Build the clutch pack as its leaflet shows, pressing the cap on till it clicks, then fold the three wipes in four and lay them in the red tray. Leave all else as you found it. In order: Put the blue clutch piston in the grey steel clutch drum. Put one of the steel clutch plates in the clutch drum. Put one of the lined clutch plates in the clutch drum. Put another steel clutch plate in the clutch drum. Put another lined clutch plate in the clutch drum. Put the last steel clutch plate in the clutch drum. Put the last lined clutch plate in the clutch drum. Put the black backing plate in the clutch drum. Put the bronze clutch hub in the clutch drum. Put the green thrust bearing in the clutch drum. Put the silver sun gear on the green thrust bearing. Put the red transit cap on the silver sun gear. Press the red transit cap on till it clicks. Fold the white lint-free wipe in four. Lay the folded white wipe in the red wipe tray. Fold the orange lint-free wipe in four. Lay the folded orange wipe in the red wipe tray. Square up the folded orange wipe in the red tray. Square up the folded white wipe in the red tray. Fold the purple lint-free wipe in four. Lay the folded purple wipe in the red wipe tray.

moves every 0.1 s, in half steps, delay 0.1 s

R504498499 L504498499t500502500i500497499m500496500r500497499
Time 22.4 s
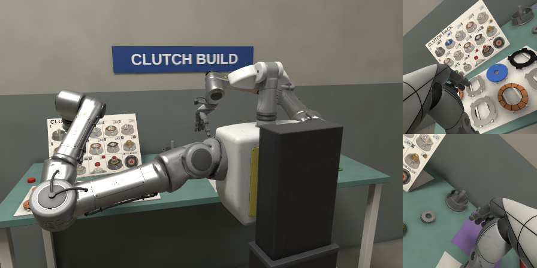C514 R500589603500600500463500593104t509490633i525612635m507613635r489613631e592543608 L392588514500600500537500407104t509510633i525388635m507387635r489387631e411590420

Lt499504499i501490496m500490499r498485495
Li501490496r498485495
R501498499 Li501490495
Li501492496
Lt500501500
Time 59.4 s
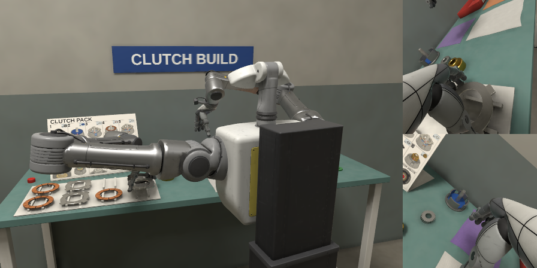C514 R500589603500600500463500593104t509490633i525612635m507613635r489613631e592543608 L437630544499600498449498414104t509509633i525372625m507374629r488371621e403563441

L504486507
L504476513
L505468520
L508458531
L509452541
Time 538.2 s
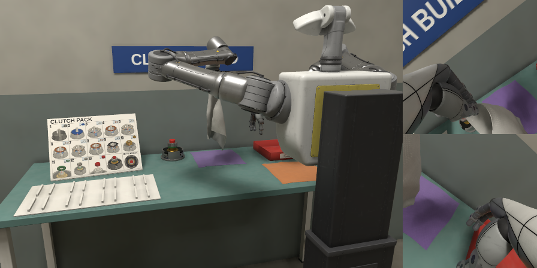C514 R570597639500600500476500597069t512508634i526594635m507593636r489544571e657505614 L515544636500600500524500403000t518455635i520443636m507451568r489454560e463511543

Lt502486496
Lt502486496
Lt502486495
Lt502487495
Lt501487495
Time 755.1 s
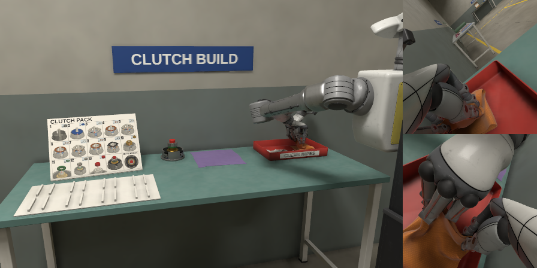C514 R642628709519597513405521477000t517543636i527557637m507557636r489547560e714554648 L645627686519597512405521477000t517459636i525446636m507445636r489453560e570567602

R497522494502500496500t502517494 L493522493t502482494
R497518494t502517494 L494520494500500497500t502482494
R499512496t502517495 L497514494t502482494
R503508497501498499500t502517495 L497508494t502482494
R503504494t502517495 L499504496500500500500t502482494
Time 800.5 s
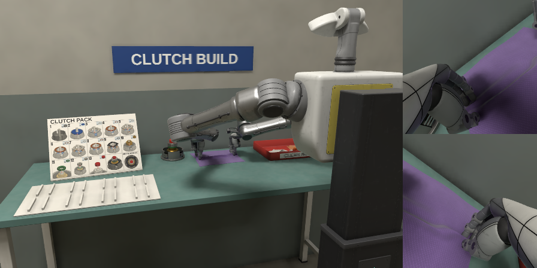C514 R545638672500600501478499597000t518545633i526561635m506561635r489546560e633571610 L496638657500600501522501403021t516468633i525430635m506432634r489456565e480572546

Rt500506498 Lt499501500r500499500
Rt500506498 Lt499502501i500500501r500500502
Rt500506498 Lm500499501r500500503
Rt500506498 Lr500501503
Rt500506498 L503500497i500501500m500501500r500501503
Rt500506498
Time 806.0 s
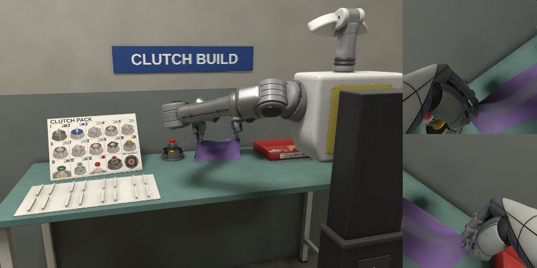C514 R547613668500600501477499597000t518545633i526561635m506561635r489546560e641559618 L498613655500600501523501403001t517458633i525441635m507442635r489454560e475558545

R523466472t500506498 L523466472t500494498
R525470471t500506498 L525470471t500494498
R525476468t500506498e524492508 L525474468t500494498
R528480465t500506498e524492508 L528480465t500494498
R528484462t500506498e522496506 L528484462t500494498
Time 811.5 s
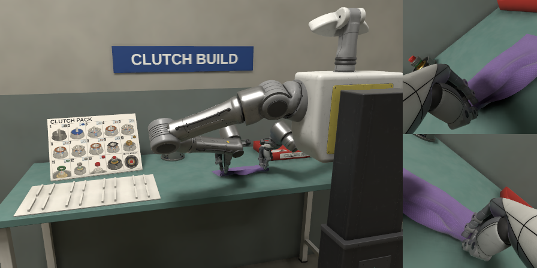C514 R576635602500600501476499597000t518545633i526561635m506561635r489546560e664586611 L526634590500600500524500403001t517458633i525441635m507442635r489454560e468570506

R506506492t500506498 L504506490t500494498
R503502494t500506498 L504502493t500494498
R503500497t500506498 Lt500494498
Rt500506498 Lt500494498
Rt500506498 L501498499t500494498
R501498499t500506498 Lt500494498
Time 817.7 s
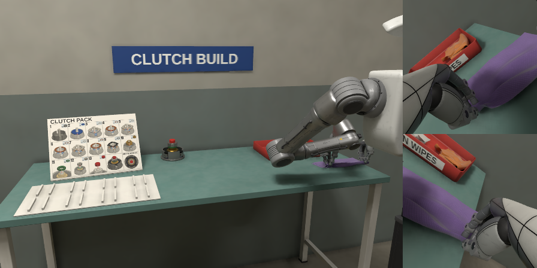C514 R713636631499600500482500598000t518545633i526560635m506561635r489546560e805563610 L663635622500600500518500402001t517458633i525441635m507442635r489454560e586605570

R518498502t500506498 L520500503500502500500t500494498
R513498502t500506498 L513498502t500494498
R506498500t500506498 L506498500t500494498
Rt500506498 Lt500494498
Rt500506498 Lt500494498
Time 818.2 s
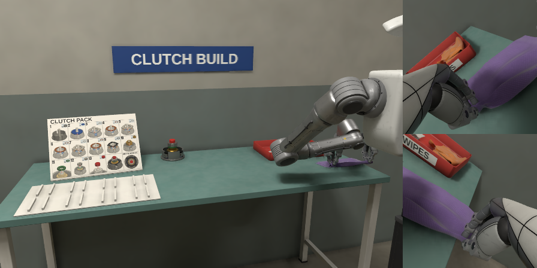C514 R717636632499600500482500598000t518545633i526560635m506561635r489546560e807561608 L667636623500600500517500401001t517458633i525441635m507442635r489454560e589605571

Rt500506498 Lt500494498
Rt500506498 Lt500494498
Rt500506498 Lt500494498
Rt500506498 Lt500494498
Rt500506498 L497500497t500494498
R497498497t500506498 L496500496t500494498
Rt500506498 Lt500494498
Rt500506498 Lt500494498
Rt500506498 Lt500494498
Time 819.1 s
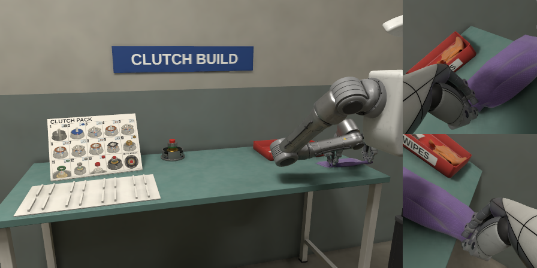C514 R717636632499600500482500598000t518545633i526560635m506561635r489546560e807561608 L667636623500600500517500401001t517458633i525441635m507442635r489454560e589605571

Rt500506498 Lt500494498
R501498499t500506498 L501498499t500494498
R504498499t500506498 L503498500t500494498
R507498499t500506498 L507498502t500494498
R511498500t500506498 L511498500t500494498
R511498500t500506498 L513498499t500494498
R511498500t500506498 L511498500t500494498
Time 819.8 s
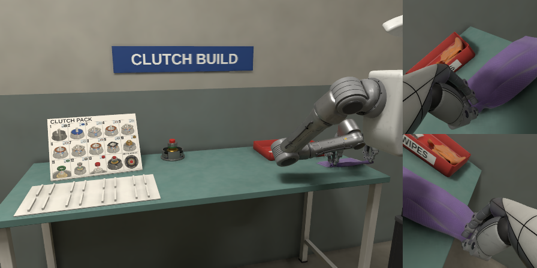C514 R719636632500600500482500598000t518545633i526560635m506561635r489546560e809560607 L669636624500600500517500401001t517458633i525441635m507442635r489454560e591606572

R508498500t500506498 L508498500t500494498
R506498500t500506498 L506498500t500494498
Rt500506498 Lt500494498
Rt500506498 Lt500494498
R497498497t500506498 L497498497t500494498
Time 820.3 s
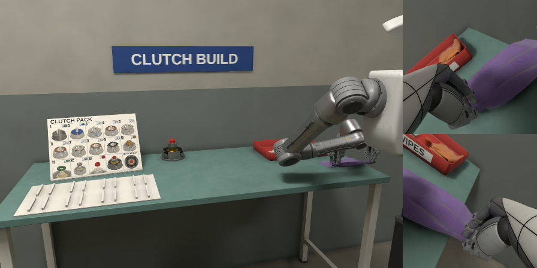C514 R721636633499600500482500598000t518545633i526560635m506561635r489546560e811559606 L671636624500600500517500401001t517458633i525441635m507442635r489454560e593606573

R494498497t500506498 L494500497t500494498
R490498496t500506498e488500511 L490500496t500494498
R487498495t500506498 L487498495t500494498
R487498495t500506498 L487498495t500494498
R490498496t500506498 L489500494t500494498
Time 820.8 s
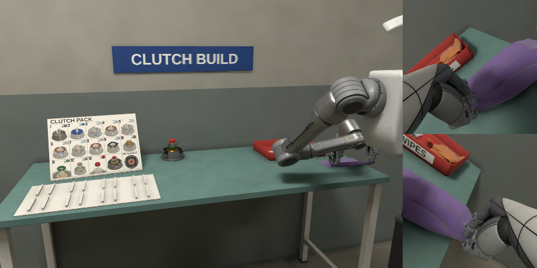C514 R719636632499600500482500598000t518545633i526560635m506561635r489546560e809559607 L669636624500600500517500401001t517458633i525441635m507442635r489454560e591606572

R492498494t500506498 L492498494t500494498
R493498496t500506498 L493498496t500494498
Rt500506498 Lt500494498e496494504
Rt500506498 Lt500494498
Rt500506498 Lt500494498
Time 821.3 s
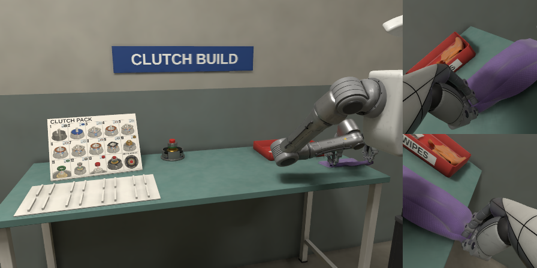C514 R718636632499600500482500598000t518545633i526560635m506561635r489546560e808560608 L668636623500600500517500401001t517458633i525441635m507442635r489454560e589605571

Rt500506498 Lt500494498
Rt500506498 Lt500494498
R499498496499500499500t499497500i500503500m501504500r500500501 L499498496499500499500t499502500i500496501m500496500r500500501
R499498493496500498500t495477503i501521503m501522502r500499506 L500498494496500498500t496521503i501477503m500477503r500501505
R499498490493500498500t493460502i501534502m501536501r500497508 L500498492493500498500t494537501i501462501m500461501r500502508
R500498489493500498500t494462500i499528500m500529500r500499506 L500498489493500498500t494536500i500469500m500469500r500501507
R502498487493500498500i499521497m500519498r500499505 L502498487493500498500i499480498m500479498r500501506
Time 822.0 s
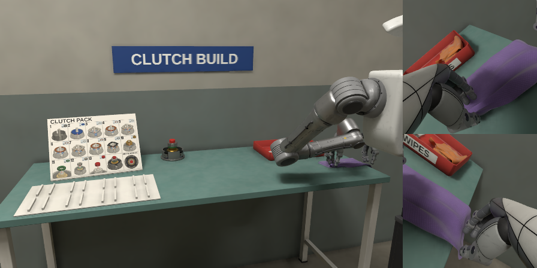C514 R718636631500600496483504598054t513517636i527586638m507589637r489544567e808559608 L668636622501600496517496401056t513484635i526412637m507412637r489455567e590605571

R503498486492500497500i499510498r500500504 L502498484493500498500m500492499r500501504
R502498484492500497500m500504500 L502500484490500498500r500501502
R502498484492500497500 L502500484490500498500
R503498483492500497500t500499500 L503498483492500497500
R503498483492500497500 L503496483492500497500
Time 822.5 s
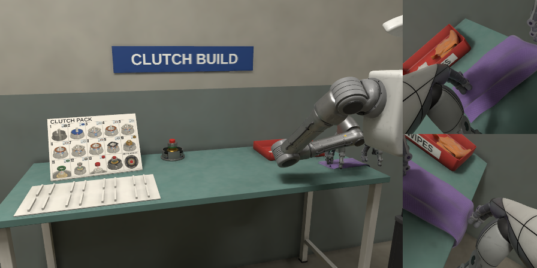C514 R719636627502599489483511598083t511502634i525600635m507601635r489544572e808558609 L669636618502599489517488402083t511499634i525400635m507400635r489456571e591607570

R502496484492500497500 L502496484492500497500
R499492484492500497500e497482511 L502494484493500498500
R492490486494498500500e476438539 L500490489494500500500
R495488489494498500500e450382567 L500486492494500500500
R493482493494500500500e423350579 L500482494496500498500e504500504
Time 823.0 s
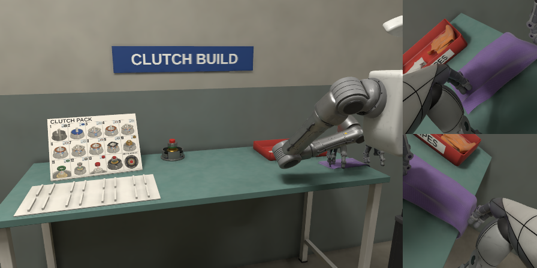C514 R719635623504598483482518597083t511501634i525600635m507601635r489544572e806552613 L670635615504598483517482403083t511499634i525400635m507400635r489456571e592607570

R496476496e399336574 L499476496e501492513
R508472503497500497500e411352549 L499476499
R517476509499498496500e463412513 L499482501500504500500
R517484512500492500500e514470486 L503486503501508499500
R518484516503484503500e546492470 L507480507504514499500
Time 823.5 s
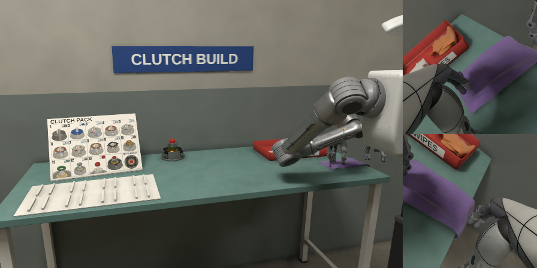C514 R720630624505598481481520596083t511501634i525600635m507601635r489544572e790518625 L669630615504598480514480403083t511499634i525400635m507400635r489456571e592605573

R523480525504476504500e562496455 L508474512506520497500
R526478530504472507500e571492444 L507472516506524497500
R525478532505470509500e566494442 L507474516504526499500
R521482530505470511500e558502445 L508478514504526499500
R515488524505476511500e546506456 L508484509501522499500
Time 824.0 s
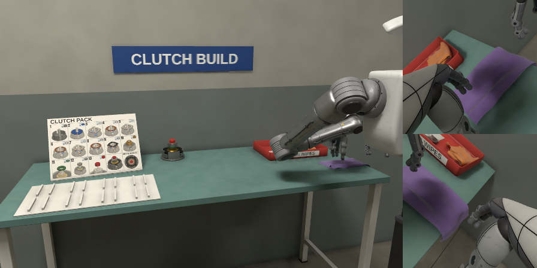C514 R727625632503599485458514590083t511501634i525600635m507601635r489544572e807517611 L672623619502599484494484401083t511499634i525400635m507400635r489456571e589599578

R508496512
hold
hold
R497498497500500500500
hold
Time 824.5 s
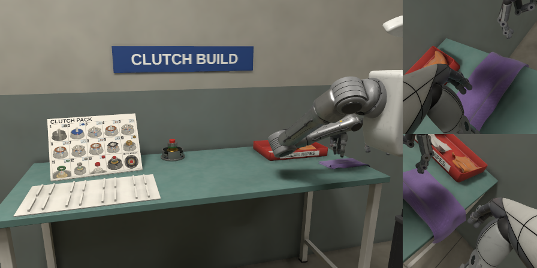C514 R728624635500599487450511586083t511501634i525600635m507601635r489544572e810517608 L673622620501599484487484402083t511499634i525400635m507400635r489456571e588598579

hold
R504498510501488507500 L506494503500512500500
R509498521504476513500e528514471 L510490507501522501500
R512500527505470517500 L512490510500526503500
R512502527505472517500 L514492509499528501500
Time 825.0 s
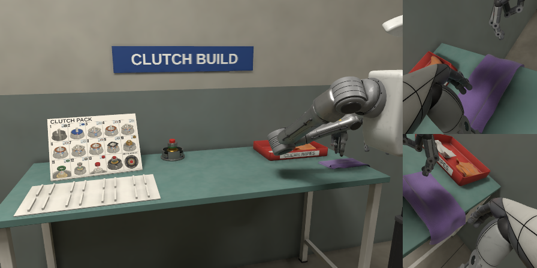C514 R729624639494599489438506578083t511501634i525600635m507601635r489544572e815519603 L675621622498599484475484404083t511499634i525400635m507400635r489456571e588595581

R509502527505472517500 L513494507499528501500
R508502526505472517500 L510494507499526501500
R508502526504470518500 L511496506497526503500
R509504524504472518500 L514496506497526503500
R509506524505472517500 L514496506499528501500
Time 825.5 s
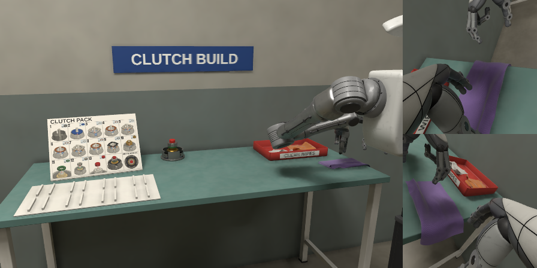C514 R731626646482598489420492559083t511501634i525600635m507601635r489544572e819526599 L678620624491598483452481414083t511499634i525400635m507400635r489456571e588589586

R508506526505472517500 L514496506499528501500
R505504526502472517500 L514496506497526503500
R504506524505472517500 L514498506497526503500
R502508523507474519500 L514498506497526503500
R498510518507474519500 L511496506498526504500
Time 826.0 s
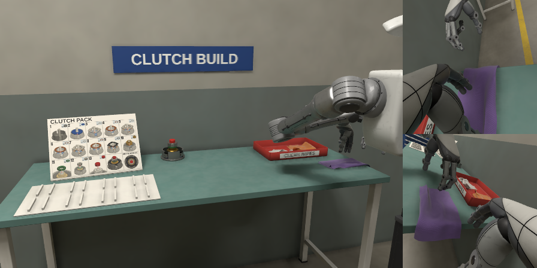C514 R733627653471595488410478538083t511501634i525600635m507601635r489544572e819535600 L682620626485597484435478428083t511499634i525400635m507400635r489456571e590585590

R494514517508474517500 L513496505500526503500
R488516514508476517500 L513498505499526501500
R483520508509476519500 L513498505497526503500
R479522507511476520500 L513496505497526503500
R476526504512478519500 L514496506497526503500
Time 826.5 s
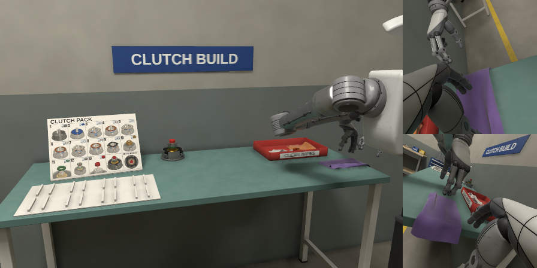C514 R730632657458590486410460514083t511501634i525600635m507601635r489544572e814546604 L685620628477596487420474446083t511499634i525400635m507400635r489456571e593579594

R472526502512478519500 L514496506497526503500
R470528498512478519500 L513496505497528503500
R472528499512478519500 L513498505499526501500
R473526501511480517500 L513498505499524501500
R476522501510482516500 L510496502499520501500
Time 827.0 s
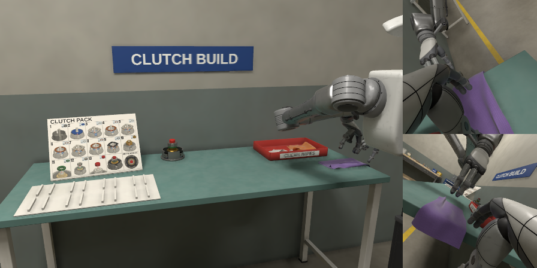C514 R722640658444582486419442488083t511501634i525600635m507601635r489544572e804564611 L689619631472595491409470470083t511499634i525400635m507400635r489456571e598573600

R482514498507488510500 L506496503499514501500
R489508497504494507500 L503498500500508500500
L500498497500504500500
hold
hold
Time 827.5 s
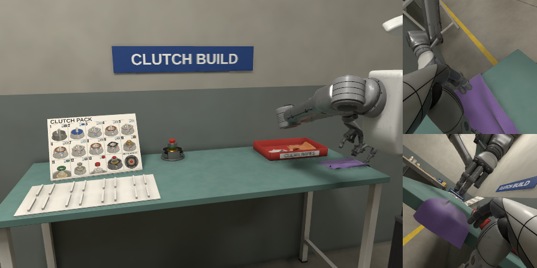C514 R719642658440578485424438481083t511501634i525600635m507601635r489544572e800568612 L690619631470595493408469478083t511499634i525400635m507400635r489456571e600572601

R499498499
hold
L496502498
L493506498
L487514498
L482520498
L477526499
